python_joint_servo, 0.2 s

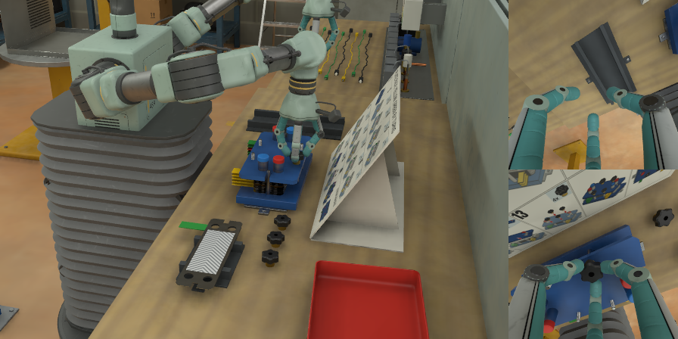R joints 113 32 -104 93 -107 111 -13, 512 -177 106, -3 -5 -100, -82 -57 5, 27, tips 0 -23 144, 15 11 146, -17 14 146. L joints 127 41 -103 86 -110 130 -93, 492 263 238, 0 0 -100, 0 -100 0, 44, tips 0 30 147, 26 -15 146, -26 -15 146. Torso joints 248. Base. Camera 685 -1395 692, -19 87 -46, 97 22 1
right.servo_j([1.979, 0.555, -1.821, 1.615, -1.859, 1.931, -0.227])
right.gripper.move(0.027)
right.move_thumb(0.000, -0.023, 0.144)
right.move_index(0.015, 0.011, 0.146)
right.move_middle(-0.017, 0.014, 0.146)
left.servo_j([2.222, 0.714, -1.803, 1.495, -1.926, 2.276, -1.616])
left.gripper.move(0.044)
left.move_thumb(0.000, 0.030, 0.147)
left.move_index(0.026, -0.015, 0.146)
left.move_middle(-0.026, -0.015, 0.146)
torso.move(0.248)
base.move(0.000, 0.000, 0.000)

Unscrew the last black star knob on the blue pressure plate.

right.servo_j([2.008, 0.538, -1.863, 1.609, -1.808, 1.887, -0.866])
right.gripper.move(0.012)
right.move_thumb(0.000, 0.005, 0.129)
right.move_index(-0.021, -0.013, 0.112)
right.move_middle(0.016, -0.014, 0.116)
left.servo_j([2.223, 0.718, -1.803, 1.497, -1.926, 2.276, -1.617])
left.move_index(0.026, -0.015, 0.147)
left.move_middle(-0.025, -0.015, 0.147)
